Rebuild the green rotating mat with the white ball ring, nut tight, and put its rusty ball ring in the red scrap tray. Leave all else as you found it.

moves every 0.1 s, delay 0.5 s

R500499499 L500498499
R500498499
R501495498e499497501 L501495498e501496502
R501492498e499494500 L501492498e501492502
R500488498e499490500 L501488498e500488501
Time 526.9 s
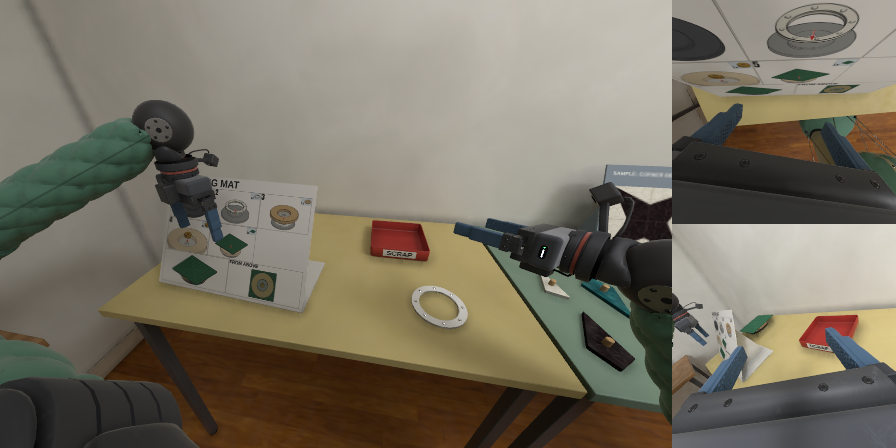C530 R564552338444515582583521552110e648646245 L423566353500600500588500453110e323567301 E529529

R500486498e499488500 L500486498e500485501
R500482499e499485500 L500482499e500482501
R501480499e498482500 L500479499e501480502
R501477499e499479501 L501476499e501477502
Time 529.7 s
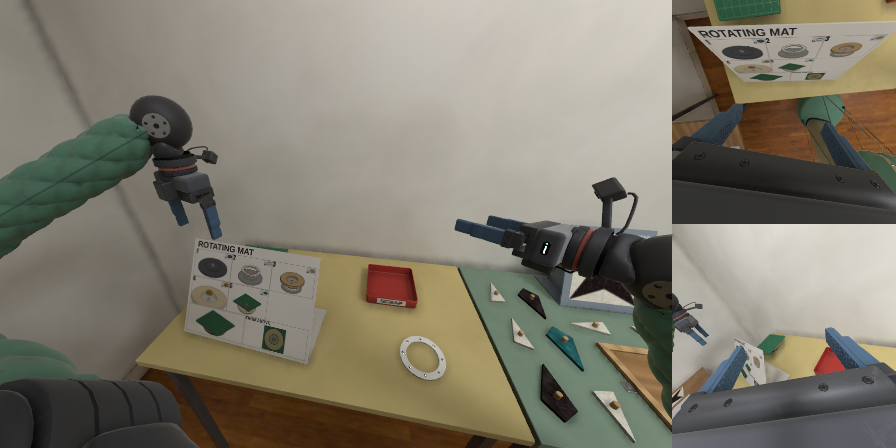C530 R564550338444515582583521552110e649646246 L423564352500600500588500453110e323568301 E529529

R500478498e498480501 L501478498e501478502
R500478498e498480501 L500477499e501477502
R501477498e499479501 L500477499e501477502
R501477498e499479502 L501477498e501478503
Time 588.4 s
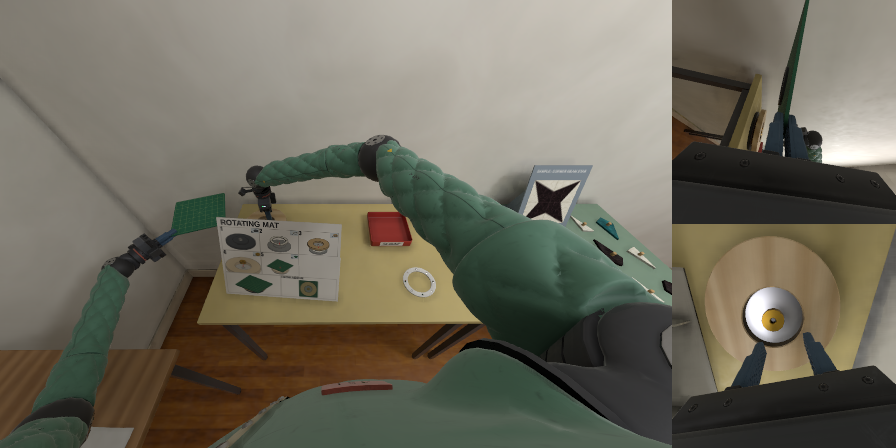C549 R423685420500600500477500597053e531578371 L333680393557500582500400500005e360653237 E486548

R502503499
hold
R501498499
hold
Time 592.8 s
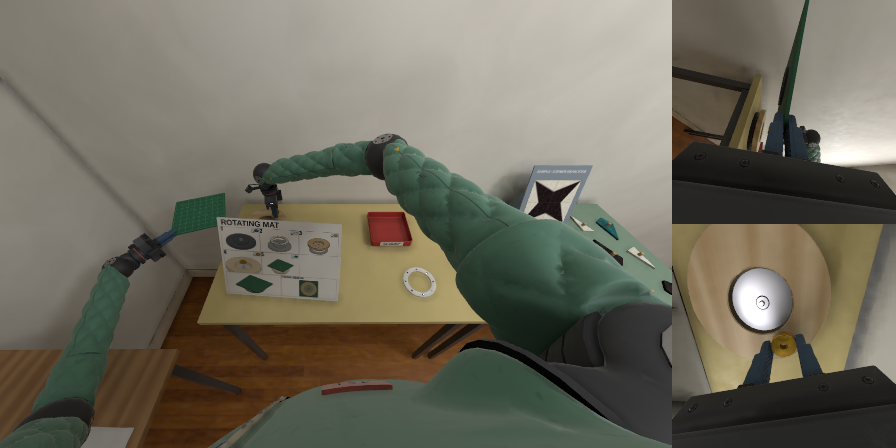C549 R433686426500600500477500597032e536578373 L333680393557500582500400500005e360653237 E486548

R509500504
hold
hold
hold
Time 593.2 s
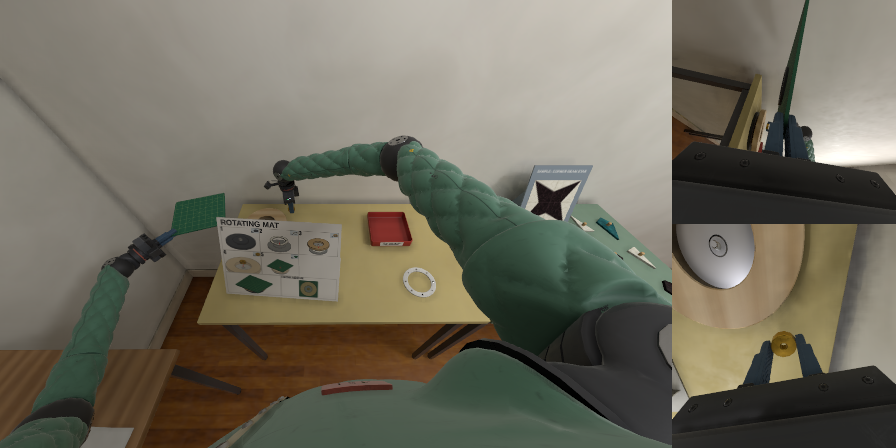C549 R450689438500600500478500597032e548580374 L333680393557500582500400500005e359653237 E486548

R502507499
R502516500
R502520499
R501518499
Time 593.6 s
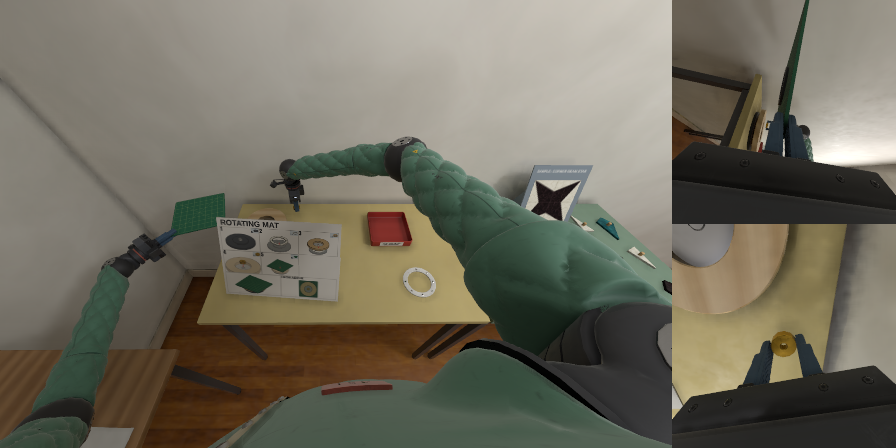C549 R452690439500600500477500597032e548580374 L333680393557500582500400500005e359653237 E486548

R501514499
R501509498
R502503499
hold
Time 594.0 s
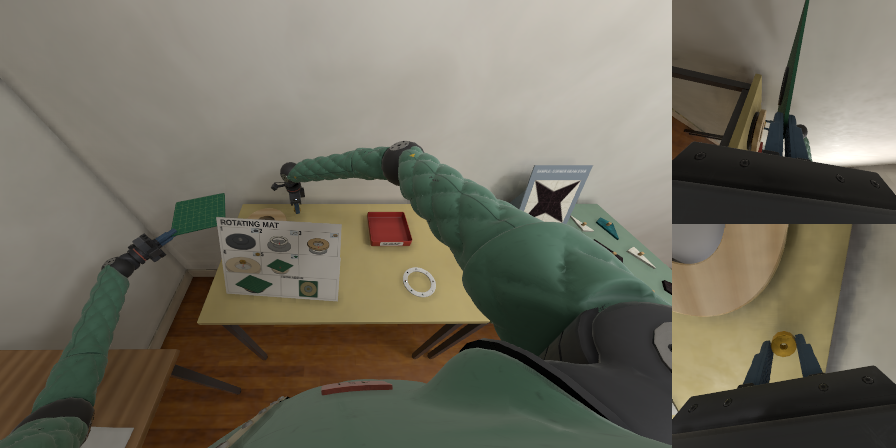C549 R452695440500600500478500597032e547583373 L333680393557500582500400500005e359653237 E486548

hold
hold
hold
R501498499500500500520
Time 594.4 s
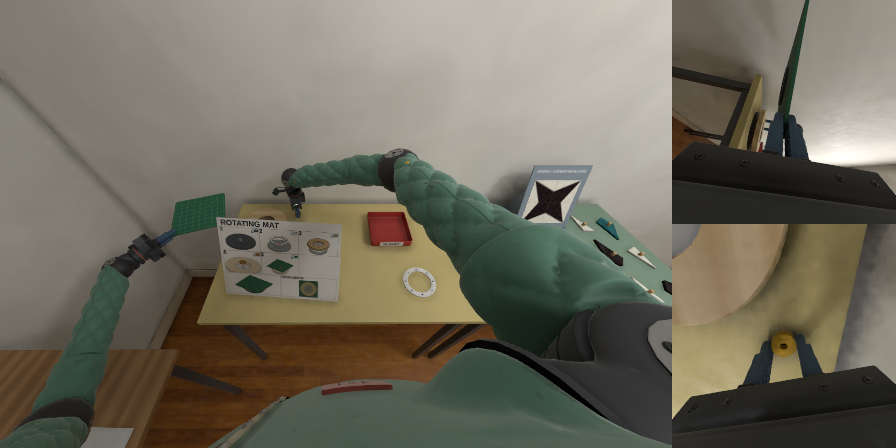C549 R452701439500600500477500597032e545587371 L333680393557500582500400500005e360653236 E486548

hold
hold
R501498499
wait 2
R500488499
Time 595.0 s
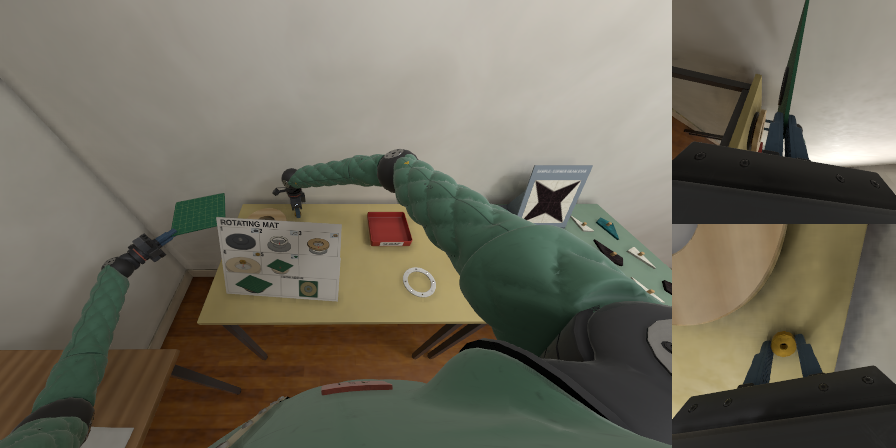C549 R452701440500600500477500597045e545588371 L333680393557500582500400500005e359653237 E486548

R499470499e495488502
R494462498500502504523e500485504
R486471496499504509500e499495501
R478484494499507513500e496508498
R473491495499508515500
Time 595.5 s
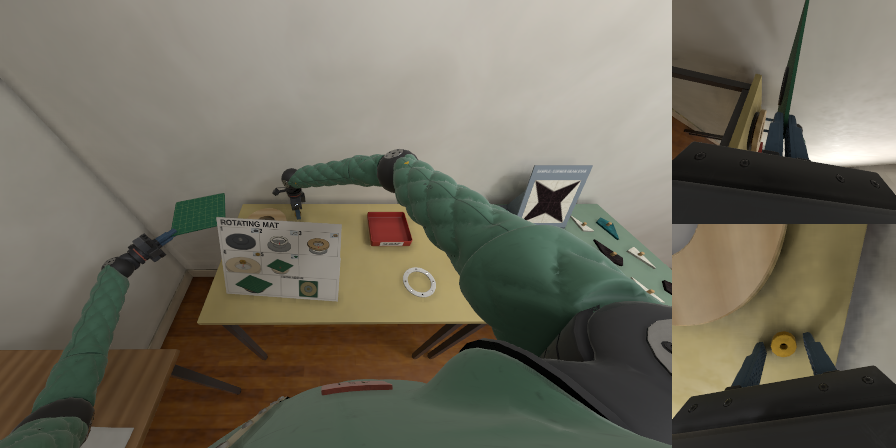C549 R452701439500600500477500597052e544588371 L333680393557500582500400500005e359653237 E486548

R471494495499508516500
R470495494499509516500
R469493494499509517500
R469493494499508517500
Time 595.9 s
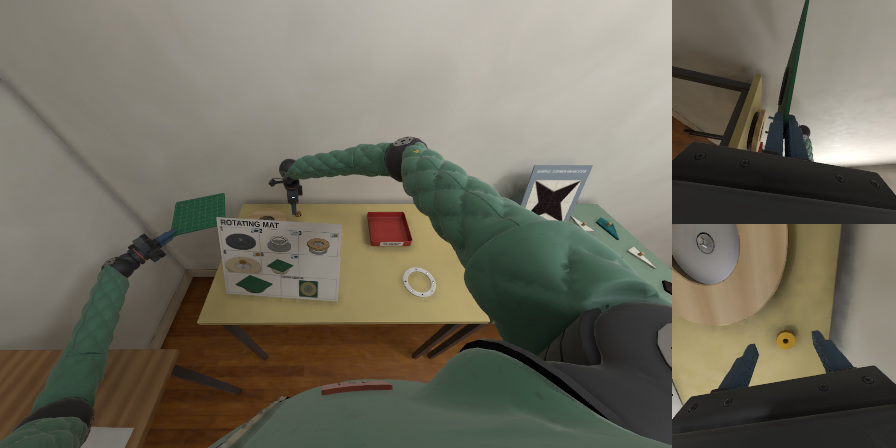C549 R446688439489599500483498599075e550581374 L333680393557500582500400500005e359653237 E486548

R470493495500508517500
R471493495500509516500
R478494496500507513500
R489496497500504507500
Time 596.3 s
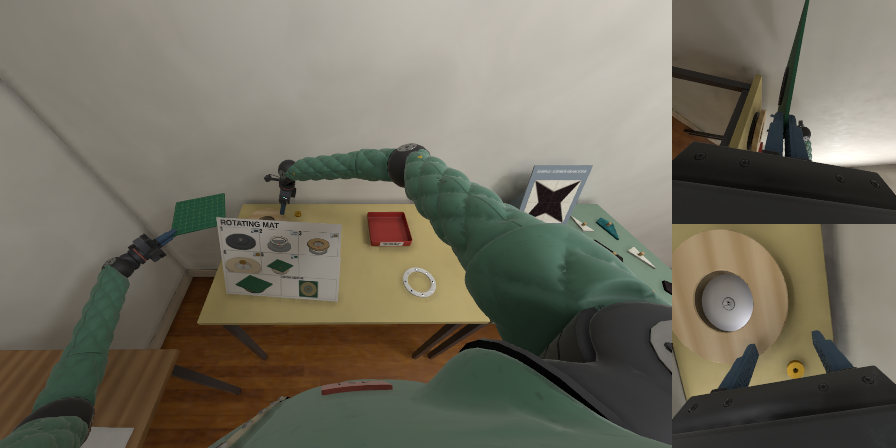C549 R434686437469595500495498600075e551585373 L333680393557500582500400500005e360653237 E486548

R498498498
R500497499500500501500
hold
hold
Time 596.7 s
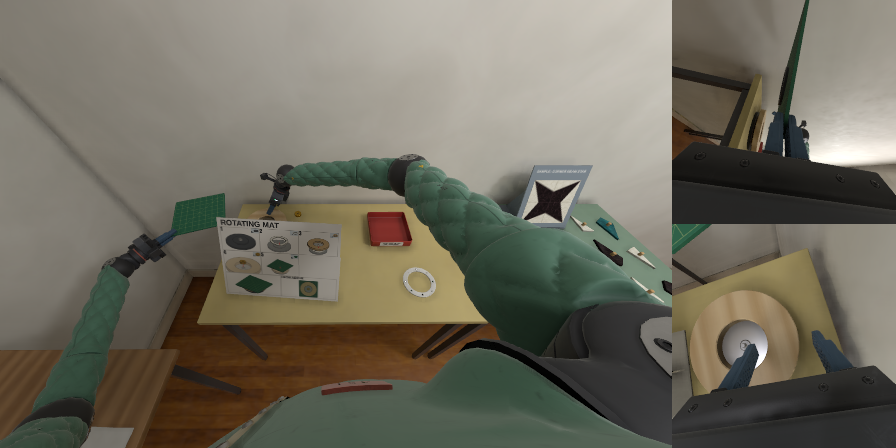C549 R421684435448585505508500600075e553591371 L333680393557500582500400500005e359653237 E486548

R501508498
R500518498
R500522498
R501519498
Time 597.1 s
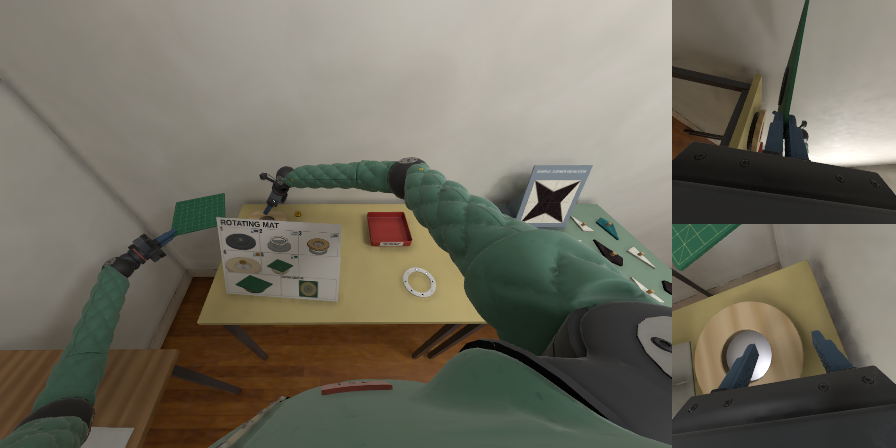C549 R419684435445583505510500600075e553593370 L333680393557500582500400500005e359653237 E486548

R502510499
hold
R501498499
hold
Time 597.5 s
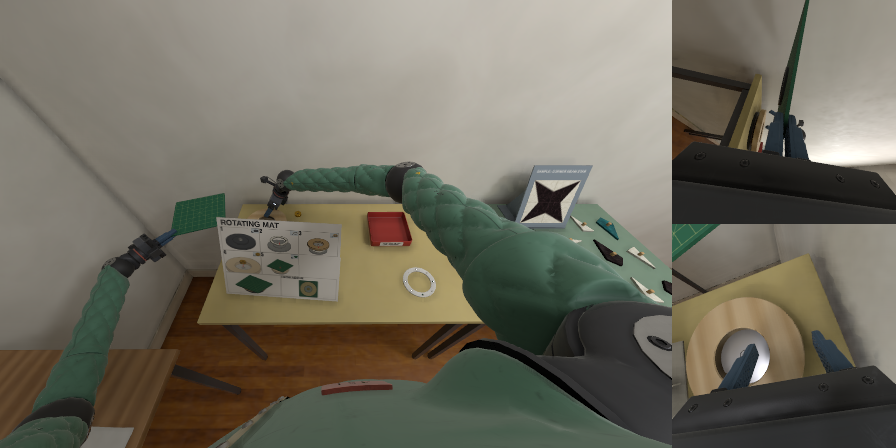C549 R419691434445583505510500600075e550598369 L333680393557500582500400500005e359653237 E486548

hold
hold
R501498499500500500460
R501498499500500500460
R501497499501500500460
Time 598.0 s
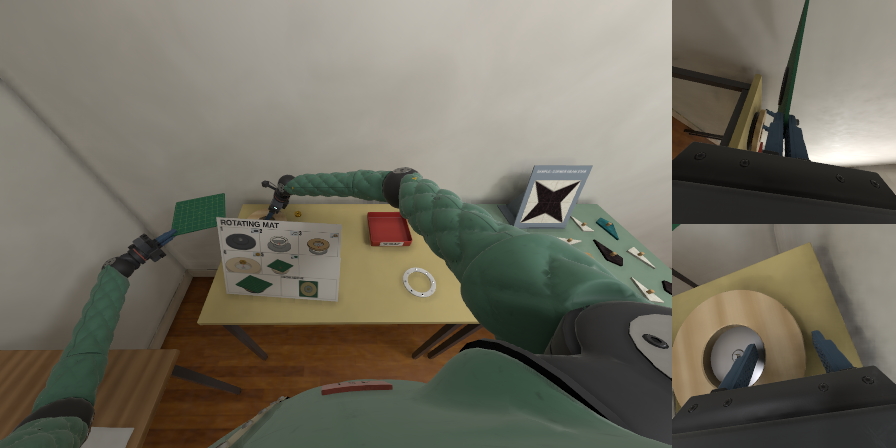C549 R419694434445583505510500600075e550600368 L333680393557500582500400500005e359653237 E486548

R502497499501500500460
R502498499500500500490
R502498499500500500490
R501497499501500500490
R501496499
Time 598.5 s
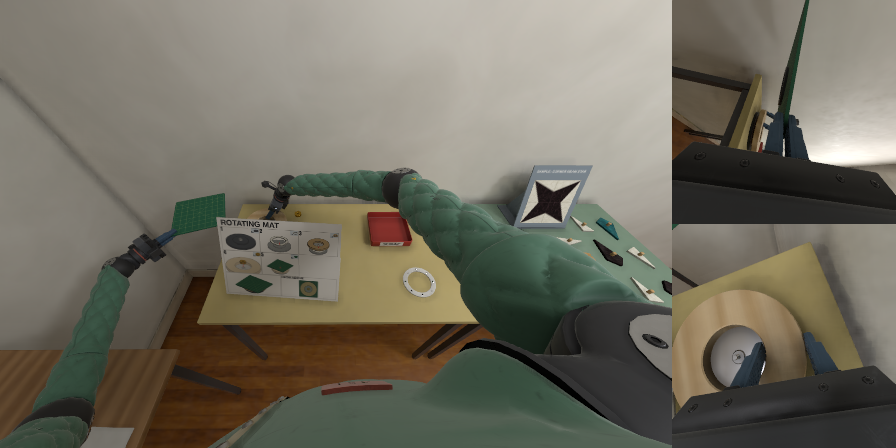C549 R419694434445583505510500600053e549600368 L333680393557500582500400500005e360653237 E486548

R501491499
R501482499500500500500
R502475499
R503473499
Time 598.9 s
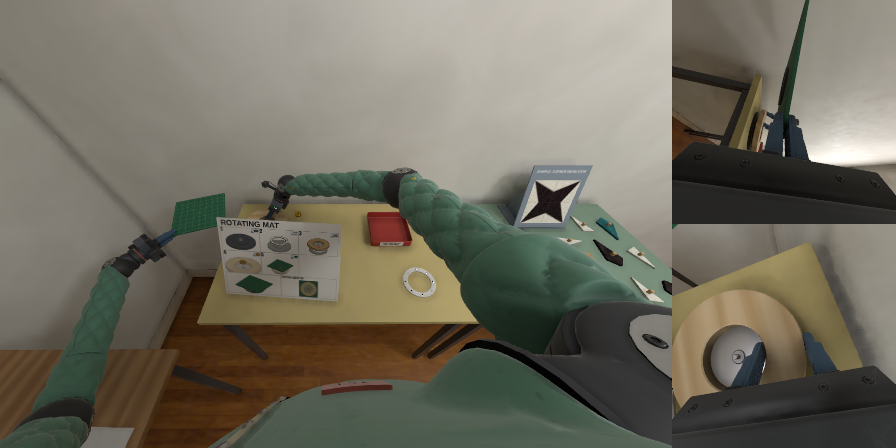C549 R419694434445583505510500600053e549600368 L333680393557500582500400500005e360653237 E486548

R513477497
R529486495499502500500
R544494494499504500500
R550498493499504501500e537499500
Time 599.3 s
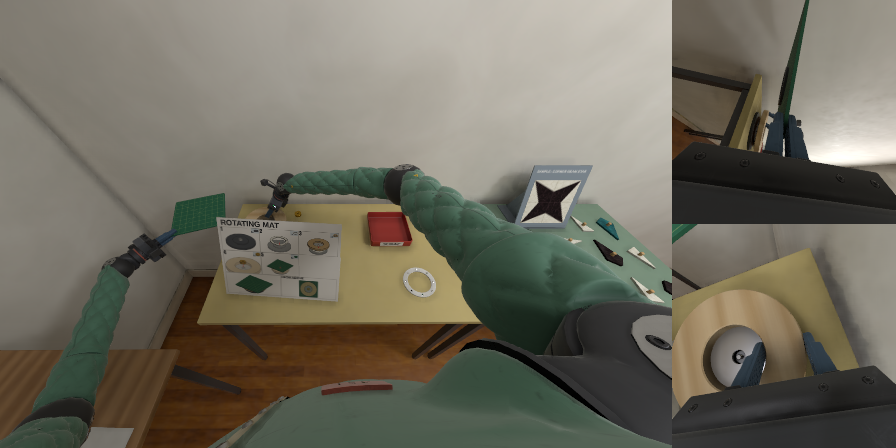C549 R419689434445583506510499600053e552596369 L333680393557500582500400500005e360653236 E486548

R551501493499504501500
R549502493499504500500
R549502493499503500500
R550501493499503500500
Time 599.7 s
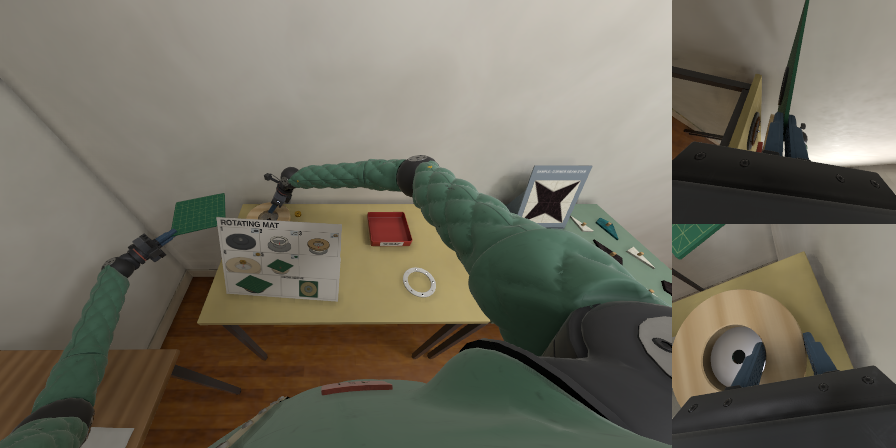C549 R427684433446584507512499599053e559592371 L333680393557500582500400500005e360653237 E486548

R551502493499504500500
R550502493499504500500e533500491
R550502493499504500500e532500490
R548501493499504501500e531501489
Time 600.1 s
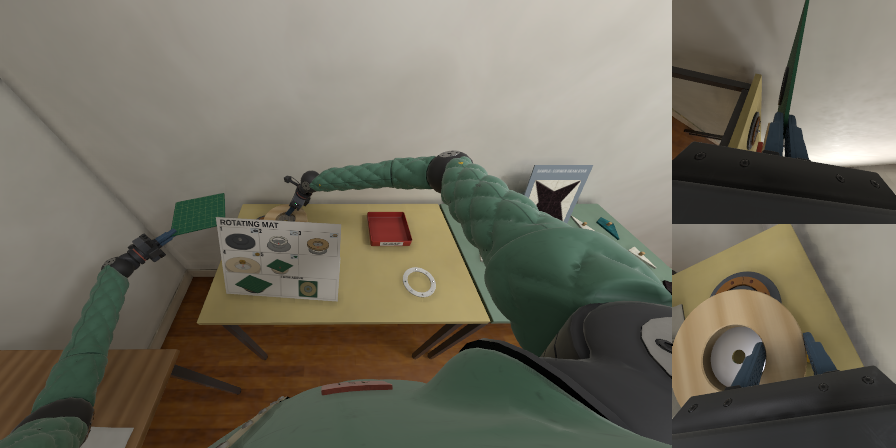C549 R447685431446583511518499598053e579588371 L333680393557500582500400500005e359653236 E486548

R539502494
R519500496500501500500
R504498498
hold
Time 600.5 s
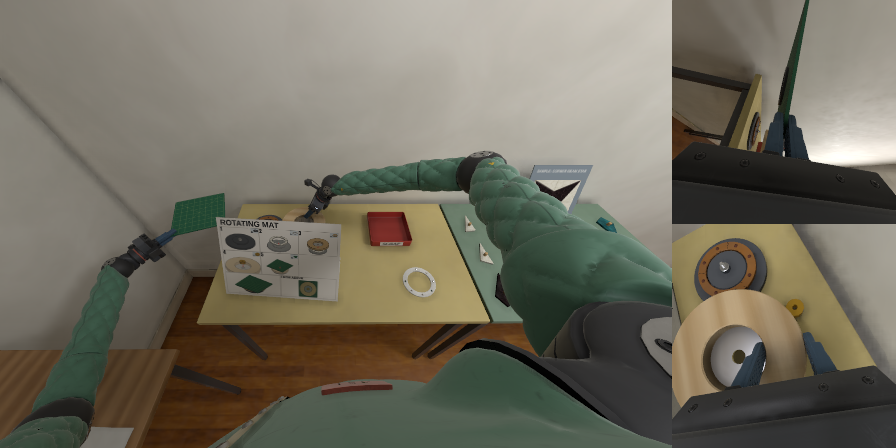C549 R468687429447583513523499597053e598586367 L333680393557500582500400500005e359653237 E486548

hold
R501497498499500501500
hold
hold
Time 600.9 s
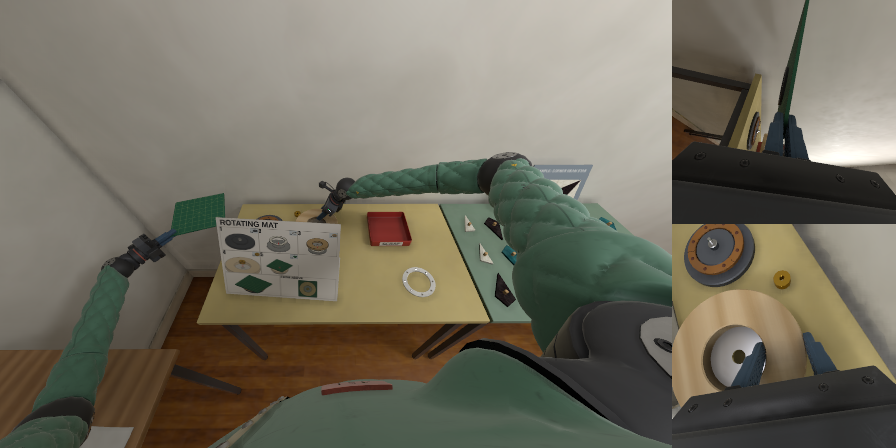C549 R481688428447583516527499596053e609585363 L332680393557500582500400500005e358653237 E486548

hold
hold
hold
R500498499
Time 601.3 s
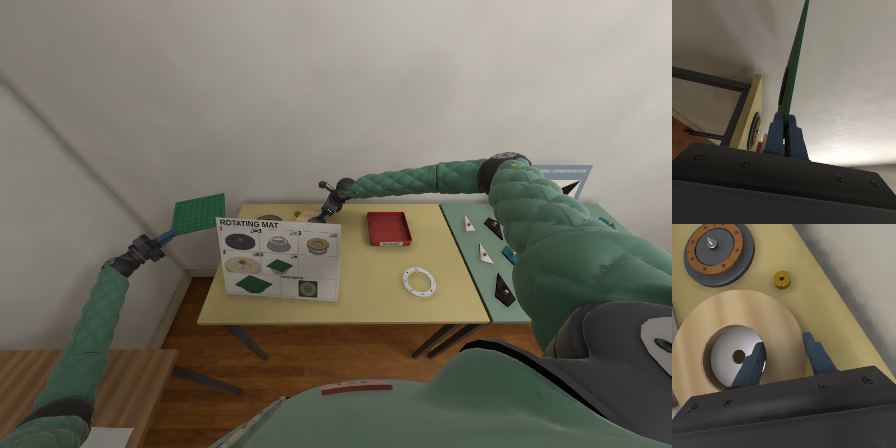C549 R481688427447583515527499596053e610585363 L332680393557500582500400500005e359653237 E486548

hold
hold
hold
R501506498
R501515497
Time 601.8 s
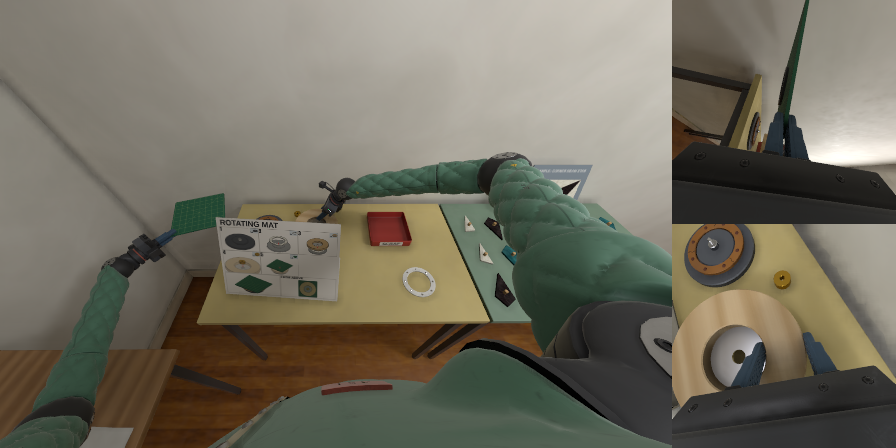C549 R481688427447583515527499596053e610585363 L332680393557500582500400500005e359653237 E486548

R501520497
R501517499
R501513498
R502509498
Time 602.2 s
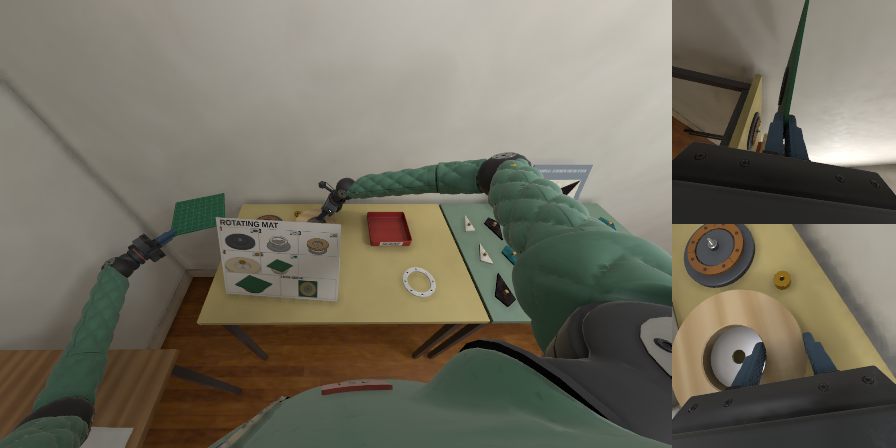C549 R481688428447583515527499596053e610585363 L332680393557500582500400500005e359653237 E486548

R502504498500500501500
R501501498
R501499499
hold
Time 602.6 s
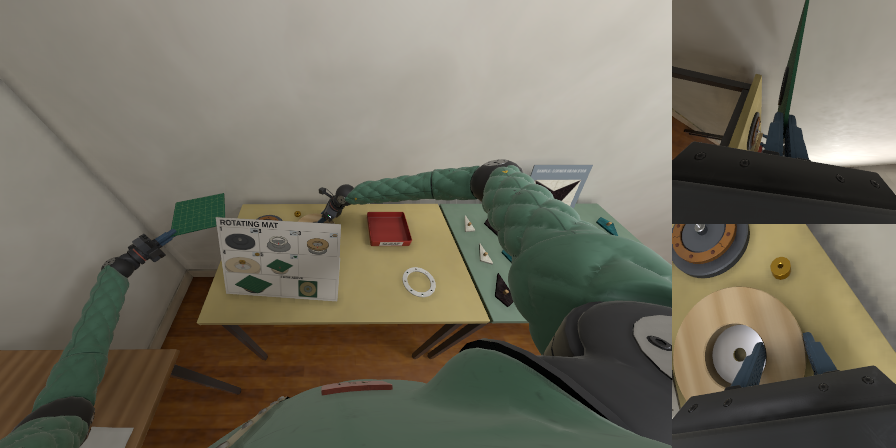C549 R480697427447583515527500596053e607590363 L332680393557500582500400500005e359653237 E486548

hold
R501500499502500499519
hold
R501500499501500500500
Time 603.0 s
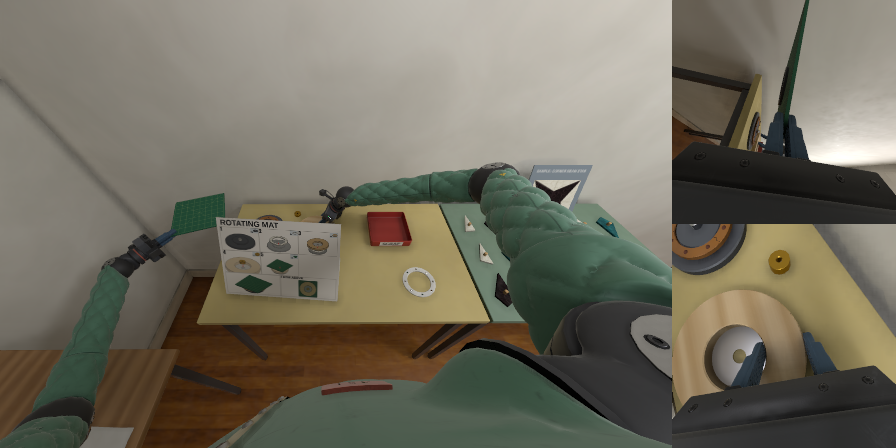C549 R480699427447583514527501596053e607592362 L332680393557500582500400500005e359653237 E486548

hold
R500495499
R499479499
R495464500500500500460e497486506
R478466501499500502460e484491509
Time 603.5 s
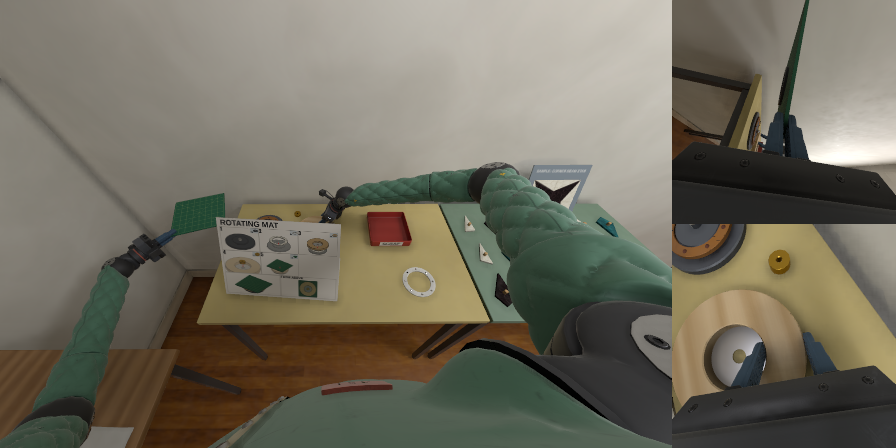C549 R481699427447584515527501596061e606592363 L332680393557500582500400500005e359653237 E486548

R460480501497500505460e468506510
R448491502496500506475
R445496503496500506500
R444497503496501506500
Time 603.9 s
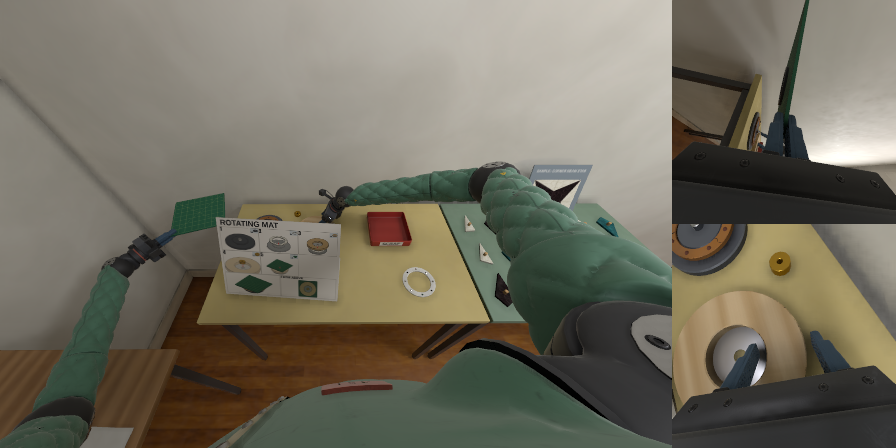C549 R480694427447583515527500596072e608587363 L332680393557500582500400500005e359653237 E486548

R447497503496501506500
R447497502496501506500
R445497502497501506500
R446498502497501506500
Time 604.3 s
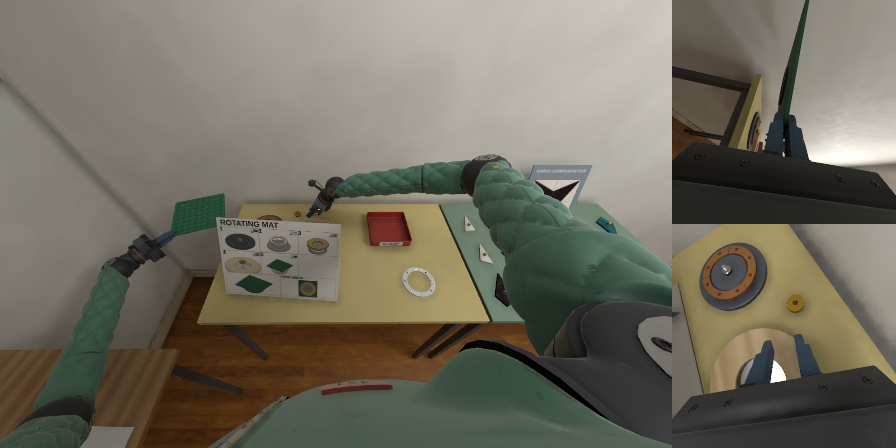C549 R465687428442581512527505596030e598589367 L332680394557500582500400500005e359653238 E486548

R451497502497501506500
R470497501498500504500
R490498500
hold
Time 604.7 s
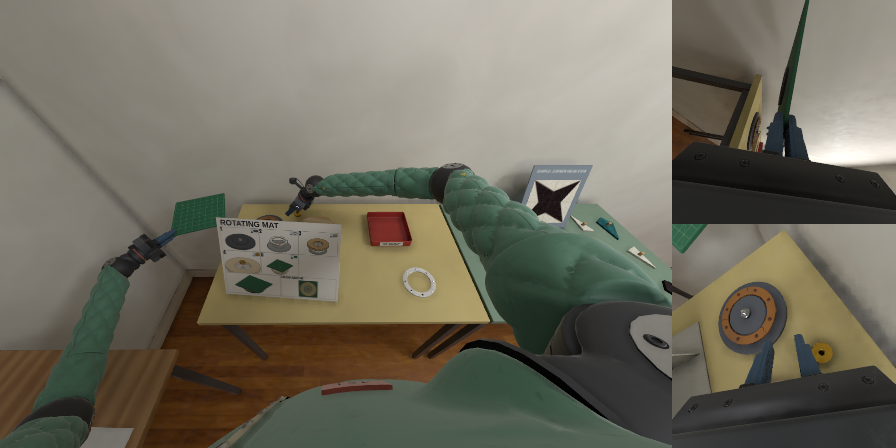C549 R441686429436576507527515595030e580597368 L333680393557500582500400500005e359653237 E486548

hold
hold
hold
hold
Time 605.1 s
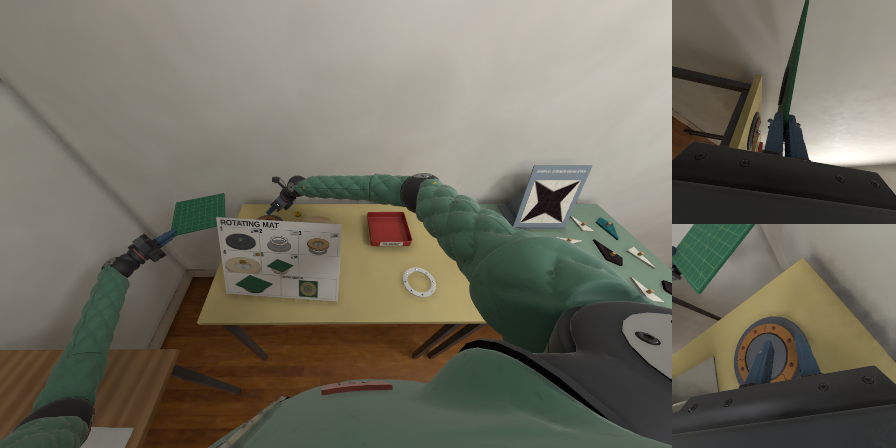C549 R421686430430572503526521594030e563604367 L333680393557500582500400500005e360653237 E486548

hold
hold
hold
R502497499
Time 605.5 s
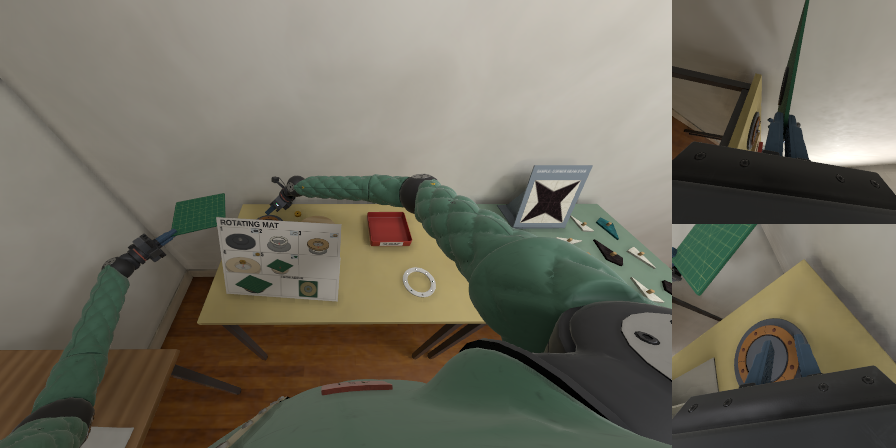C549 R421686430430571503526521594030e562604367 L333680393557500582500400500005e359653237 E486548

R503496499
hold
hold
hold
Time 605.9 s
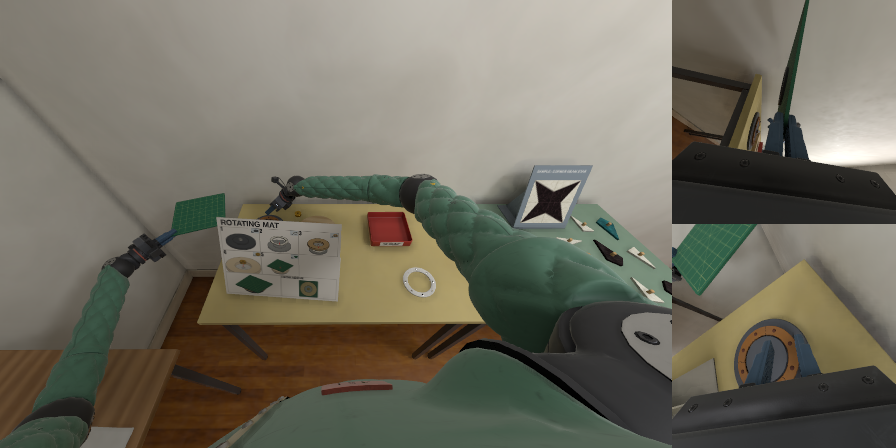C549 R421686430430571503526521594030e563604366 L333680393557500582500400500005e359653237 E486548

R500512499
R499525499
R500525498
R500514498
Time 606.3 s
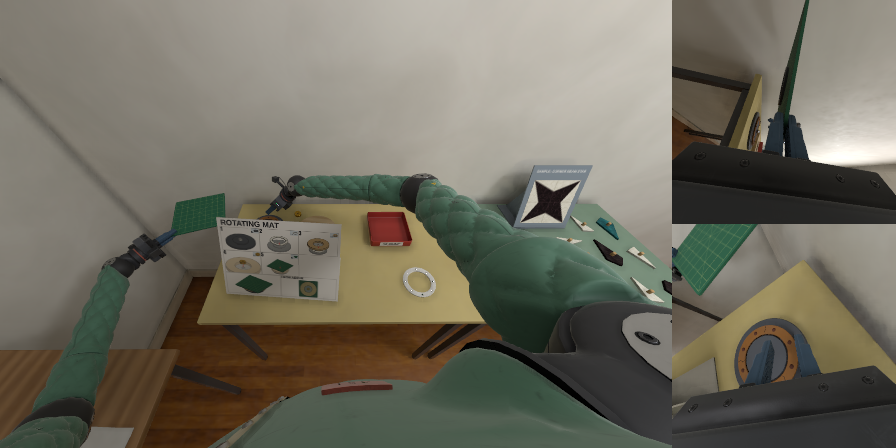C549 R421686431430571503526521594030e563604367 L333680393557500582500400500005e359653237 E486548

R501506495500501500500e487507497
R500500492e490503499
R500497493e491503498
R500495495e490504498
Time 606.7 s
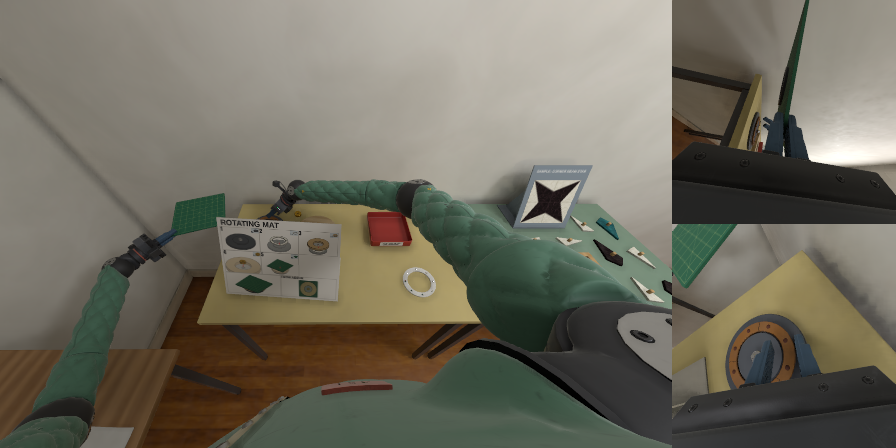C549 R420693431430571503526521594030e561607365 L333680393557500582500400500005e359653237 E486548

R500495495501500500500e491502499
R500495495502500500500
R500494495503500499500
R499494494504500499500
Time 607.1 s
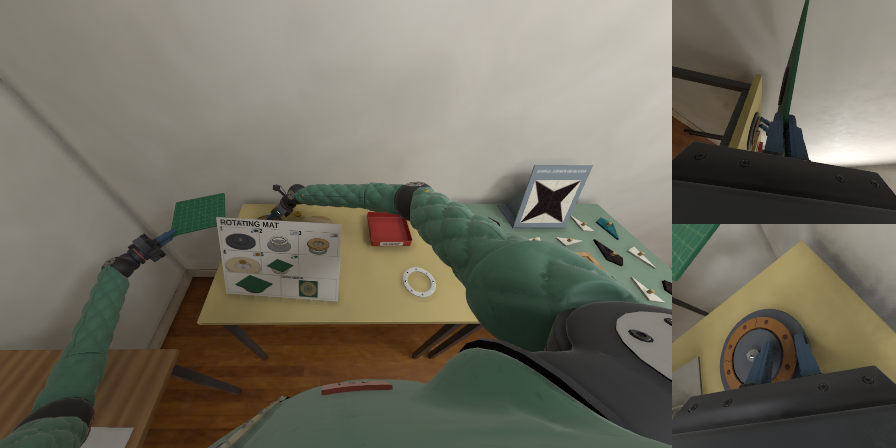C549 R420696429430571504527521594030e560609364 L333680393557500582500400500005e359653237 E486548

R499498495507500498500
R500501496509499498500
R500499497506499498500
R501499498
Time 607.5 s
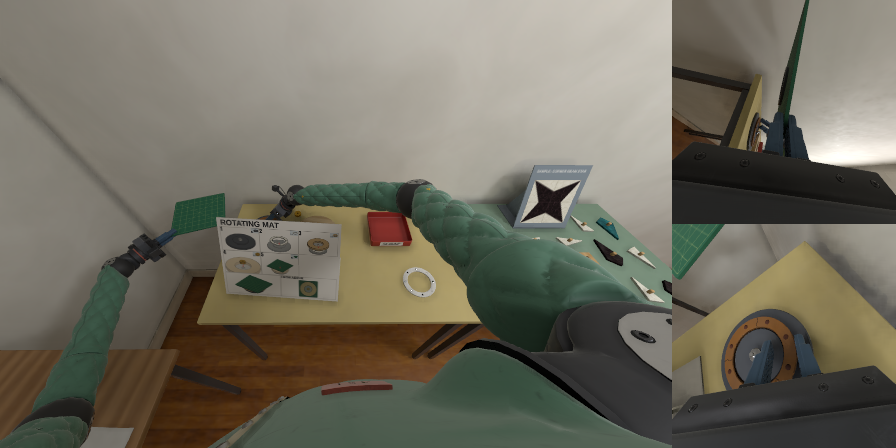C549 R420695427430571505527519594030e561607365 L333680393557500582500400500005e359653237 E486548

R501498498501500500500
hold
hold
hold
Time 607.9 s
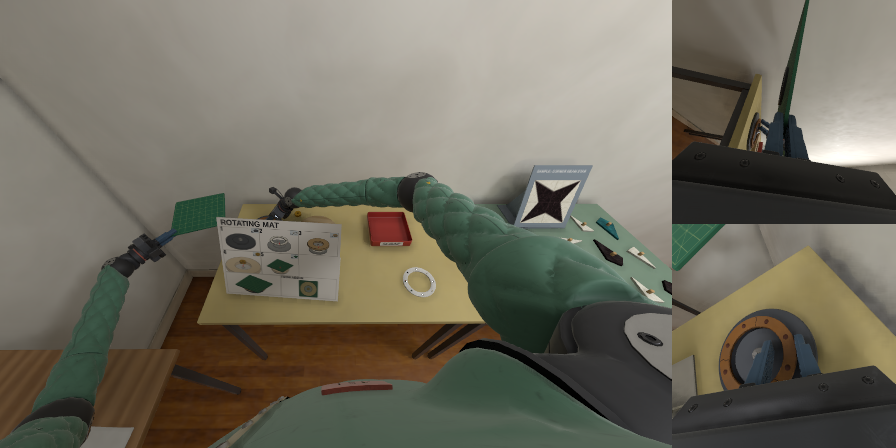C549 R419695426432572512526508596030e561603367 L333680393557500582500400500005e359653237 E486548

hold
hold
R500498498
hold
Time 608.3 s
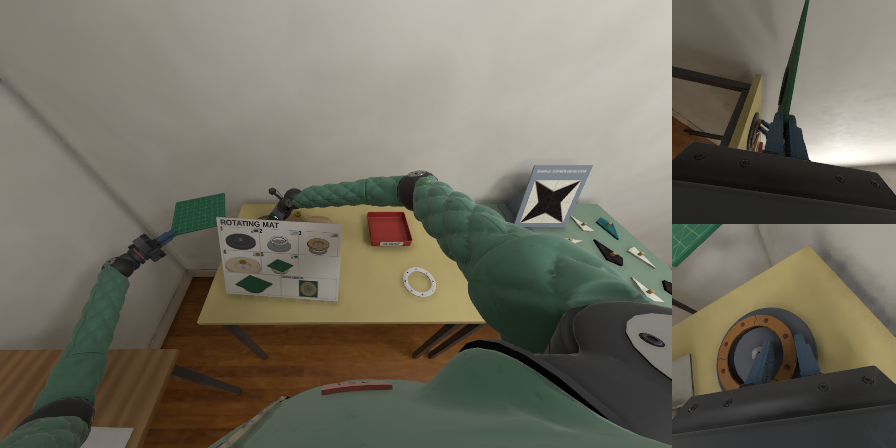C549 R419695426432572513526507596030e561602367 L333680393557500582500400500005e359653237 E486548

hold
hold
R501497499500501500470
hold
R501497499500500500500
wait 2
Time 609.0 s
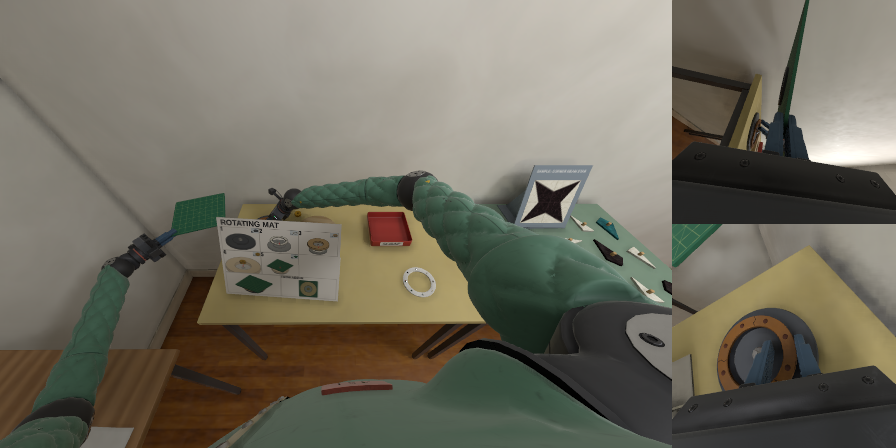C549 R419696426432572513526507596030e561602367 L333680393557500582500400500005e359653237 E486548

hold
R501491498
R501481498
R501474499
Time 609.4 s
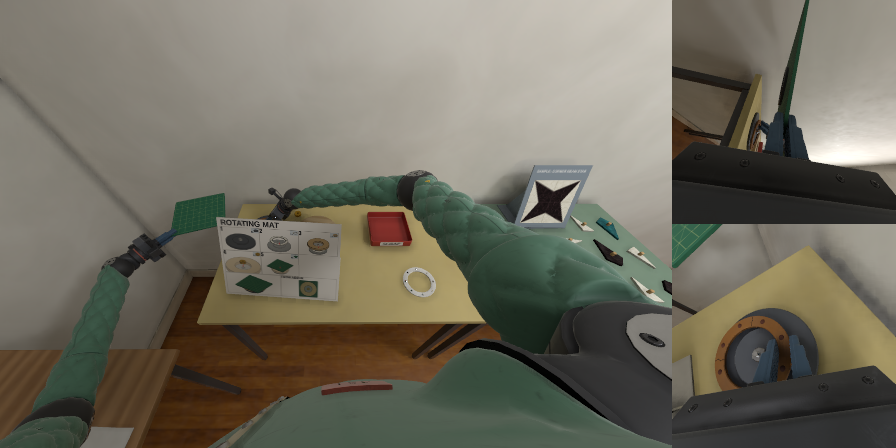C549 R419695426432573513527508596017e561602367 L333680393557500582500400500005e359653237 E486548

R502473499
R512477499
R528483499500502500500
R543491498500503500500
R551496498499503500500e536497497
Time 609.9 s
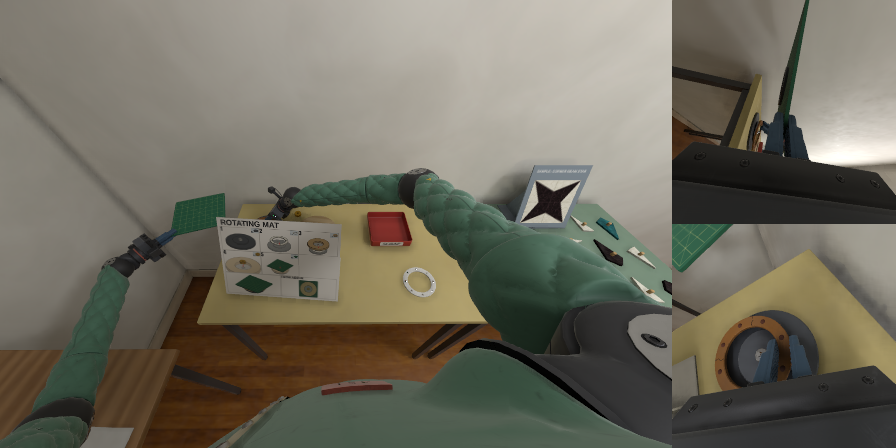C549 R419692426432572514527507596017e562599368 L333680393557500582500400500005e359653237 E486548

R554499498499503501500e538498495
R553499497500503501500e538500493
R553500496500503500500
R553500497499504500500
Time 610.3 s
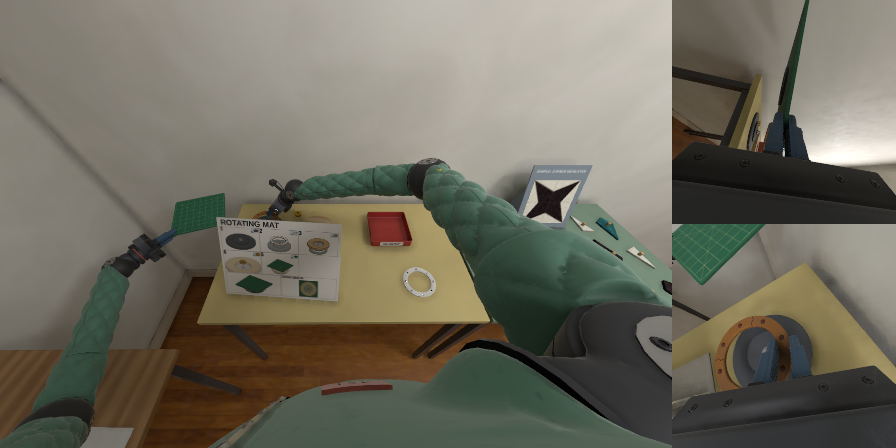C549 R425683426433573514528507596017e569593371 L333680393557500582500400500005e360653237 E486548

R552500497499504500500
R555500498500503500500e536498487
R553499498500503500500e532497488
R554500498499504500500e534499485
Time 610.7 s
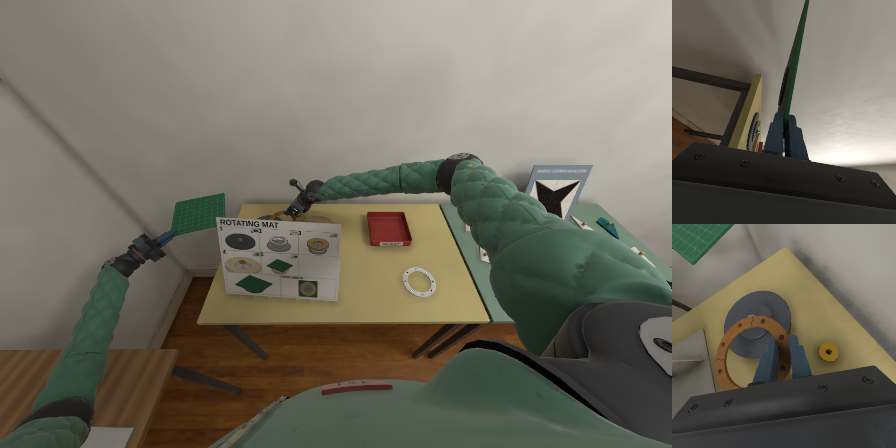C549 R446683426433572517533508594017e588589369 L333680393557500582500400500005e359653237 E486548

R553500497499504500500e533500484
R555499498500503501500e533498483
R552499497500503501500e530498483
R554500497499504500500e530498482
